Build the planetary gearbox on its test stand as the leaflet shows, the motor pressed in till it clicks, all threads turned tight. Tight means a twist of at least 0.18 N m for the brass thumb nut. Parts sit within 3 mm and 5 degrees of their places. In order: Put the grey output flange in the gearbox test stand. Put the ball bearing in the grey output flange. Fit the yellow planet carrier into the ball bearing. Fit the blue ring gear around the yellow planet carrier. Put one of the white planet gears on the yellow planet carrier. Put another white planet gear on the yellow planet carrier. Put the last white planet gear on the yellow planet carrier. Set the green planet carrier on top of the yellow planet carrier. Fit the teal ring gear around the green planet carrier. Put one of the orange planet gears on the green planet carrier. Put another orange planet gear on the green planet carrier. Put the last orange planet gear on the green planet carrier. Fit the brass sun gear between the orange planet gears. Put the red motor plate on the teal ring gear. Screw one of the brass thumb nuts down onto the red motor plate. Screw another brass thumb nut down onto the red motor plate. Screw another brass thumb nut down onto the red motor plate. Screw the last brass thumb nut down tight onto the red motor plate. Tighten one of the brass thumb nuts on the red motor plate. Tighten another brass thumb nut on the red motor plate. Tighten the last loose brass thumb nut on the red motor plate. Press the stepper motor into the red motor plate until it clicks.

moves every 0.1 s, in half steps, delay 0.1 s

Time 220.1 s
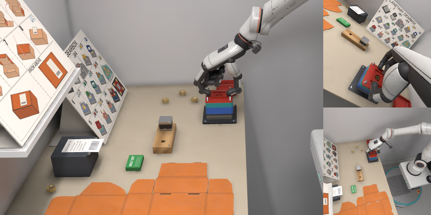C526 R533696667496600500401496510030t523530657i523602658m509562605r486556592l469556584e627579603

R500480500t501503498i501497498r500501501
R494470509t501509498i501492498
R487468522t500502500i500498500
R477478543t500508497i501493497m500500497r500500497l501500498
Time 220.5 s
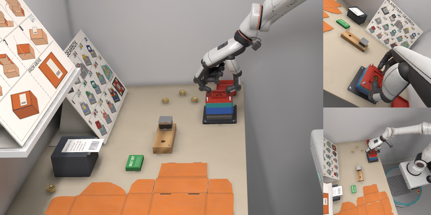C526 R533692668496600500401496510025t524534655i524599657m509562606r486557594l469556584e628579602

R466492561t500500499i501496500m499500500r499500500l501499500
R456504584500500497500t501504500i501495500m500500501r500500501
R447514598t501502501
R447526598
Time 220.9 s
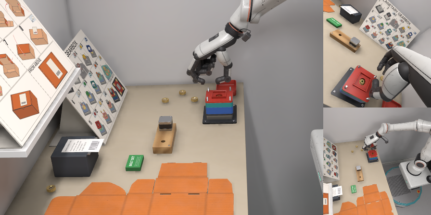C526 R526690681497600499401497510018t524538654i525594656m508562605r486557593l470555584e620581612

R452536586503500500500t501505498i501493497m500500498r500500498l500501499
R464540568t500501500i500499500m499500500r499500500l500500501
R472538549t500502499i500497499m500500499r500500499l500501500
R485530526t500499501i499503501m500500501r500500501l500500501
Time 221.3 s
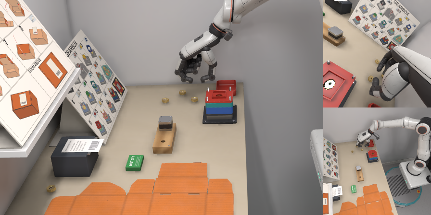C526 R515698699499600499400499509011t525543654i525589655m509562604r486557593l470556584e607588629

R493520510
R500510503
hold
hold
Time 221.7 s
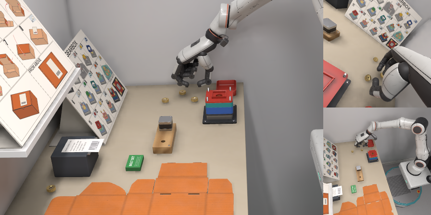C526 R513703704498600500400498509013t525542655i525592656m509562605r486557594l469556585e604591634

hold
hold
hold
R500496497
hold
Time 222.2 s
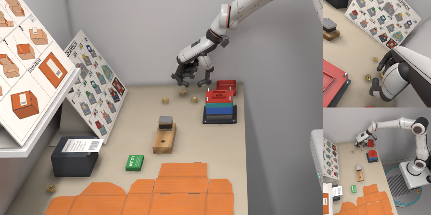C526 R513703704498600500400498510013t525542655i524592656m509562605r486557594l469556585e604591634

hold
hold
R502506493
R502516489
R502528489
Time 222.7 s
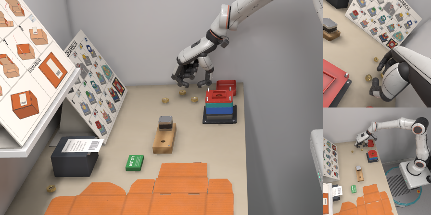C526 R513704703498600500400498510014t525542655i524592656m509562605r486557594l469556585e604591633

R501534492
R501534494
R501530494500498500500
R502522496
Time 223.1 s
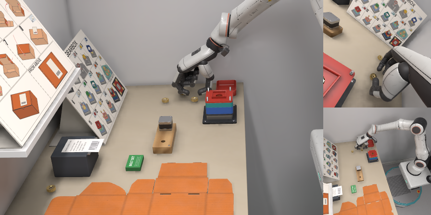C526 R513711701498600500400498509014t525542655i524592656m509562605r486557594l469556585e603592635

R502512499
R502504499
hold
hold
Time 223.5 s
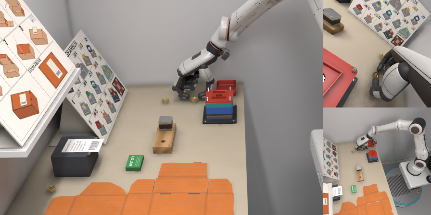C526 R513714701498600500400498509014t525542655i524592656m509562605r486557594l469556585e602593636

R502498499t500504500i500498500
Rt500506500i501496500
hold
Ri501495500
Ri500496500
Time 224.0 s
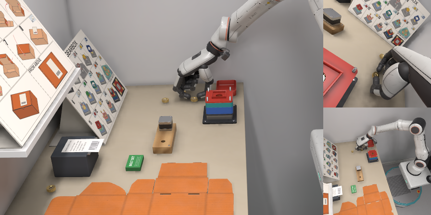C526 R513714701498600500400498509006t525547655i525588656m509562605r486557594l469556585e602593636

Rt500501500i500496500
Rt500498500i500499500
Rt500501499i500498499m500500499r500500498l501500499
Rt500503498i500496498m500500495r500500496l501501496
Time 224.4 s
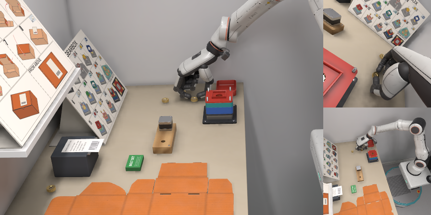C526 R513714701498600500400498509006t525547655i525586657m509562605r486557594l469556585e602593636

Rt501506497i501494497r500500496
Rm500500495r500500496l501501496
Rt500506498m500500496r500500496l501501497
Rm500500496r500500496l501501497
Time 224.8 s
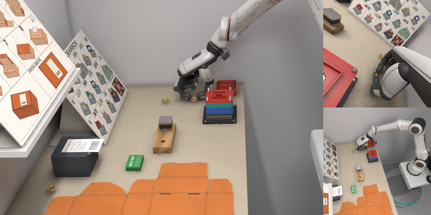C526 R513714701498600500400498509005t525547654i525586656m509562599r486557589l470557580e602593636

Rm500500496r500501496l500501497
Rm500500496r500501496l500501497
R502496499m500500496r500501496l500501497
R502486499m500500496r499501496l500501497
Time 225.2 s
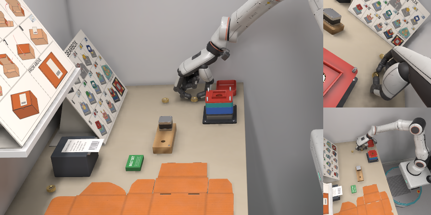C526 R513714701498600500400498509005t525547655i525586656m509562594r486558584l470558576e602593636

R502472499
R500452500m500501497r499502498l500501498
R500438500
R502428496m500502499r500502499
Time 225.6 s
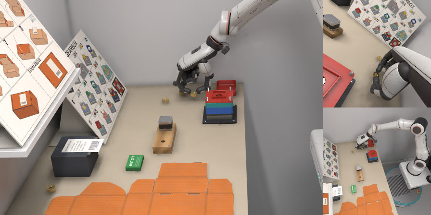C526 R513707701498600500400498509006t525547655i525586656m509562590r486559581l469560573e603592634

R506428491
R515434474
R529446453
R544466426500502500500
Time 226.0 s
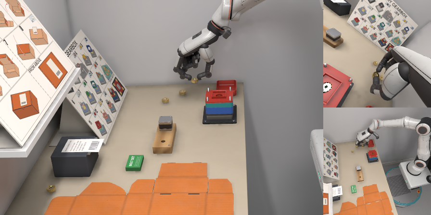C526 R515692697497600501400497509006t525547655i525586656m509564589r486560580l469560573e608587627

R552484413
R541496429
R528502454
R513506478498500497500
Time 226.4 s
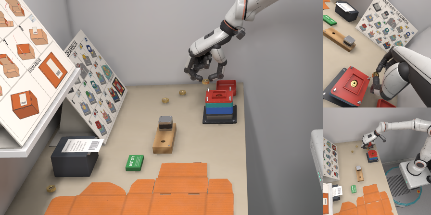C526 R524689682497600502401497510006t525547655i525586656m509564589r486560580l469560573e619581613

R504506492
R502504499
hold
hold
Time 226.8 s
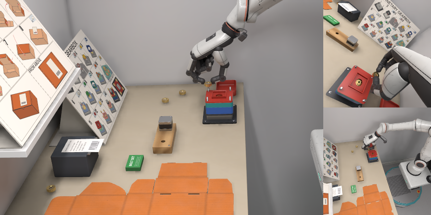C526 R525690680498600501401498510006t525547655i525586656m509564589r486560580l469560573e621581611

hold
hold
R500500500
hold
hold
R502500499
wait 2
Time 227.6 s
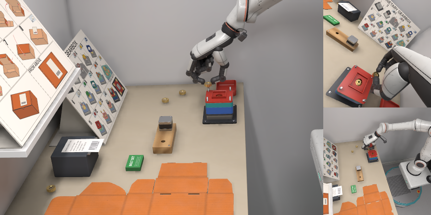C526 R525690681498600500401498510006t525547655i525586656m509564589r486560580l469560573e620581612

R500500500497500500500
hold
R501502502
R503504500
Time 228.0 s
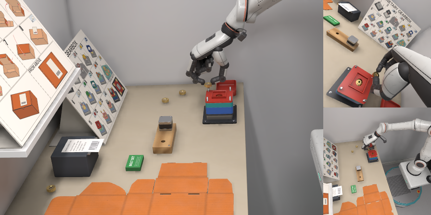C526 R525691681498600499401498510006t525547655i525586656m509564589r486560580l469560573e620581612

R502506499
R502506499
hold
hold
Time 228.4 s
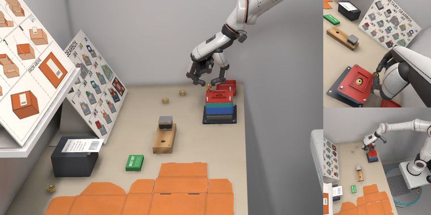C526 R525692681498600499401498510006t525547655i525586656m509564589r486560580l469560573e619581613

hold
R499502498t501508497i501492497r500501499
R500504500t501509496i501491496
R502506499
R502504499500504500500t501510496
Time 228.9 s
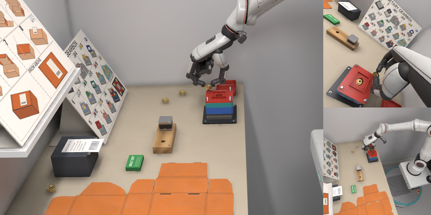C526 R525693681498600499401498510006t525547655i525586657m509564589r486561580l469560572e619581613

R502502499501522502500
R502500499502540503500
R502502499504546505500
R502502499504544502500
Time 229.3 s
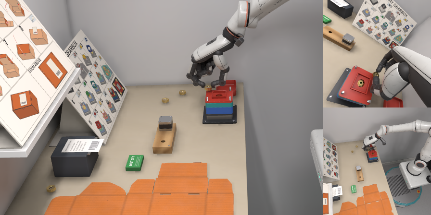C526 R525694681497600500403498526006t524547655i525586657m509564589r486561579l469560572e621580610

R502502499503536500500
R502502499503528500500
R500502500500526500500
R500502500500524500500
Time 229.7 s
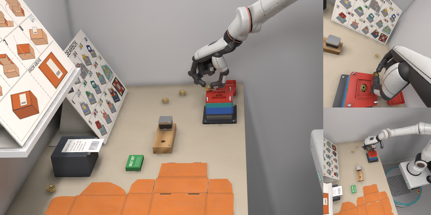C526 R526694680496600502414496552006t524547654i525586657m509564589r486561579l469560572e624580605

R500502500502522499500
R500502500502522499500
R500502500500524500500
R500502500502524499500
